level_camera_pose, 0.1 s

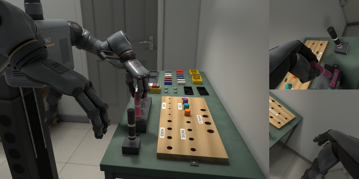R -123 199 363, 0 100 0, 99 0 -17, 96, tips 17 -13 122, 29 106 123, 6 107 125, -18 107 121. L 2 289 722, 3 100 -2, -68 3 73, 15, tips 17 -29 123, 25 -61 124, 6 -61 124, -14 -43 56. Base. Camera 412, -1 34 94, 100 3 0
R469550341500600500599500483096t500500500i500500500m500500500r500500500 L501572431503600498432503573015t500500500i500500500m500500500r500500500 B500500500

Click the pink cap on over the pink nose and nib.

L501572431503600498432503573001t502485495i500508497m500508496
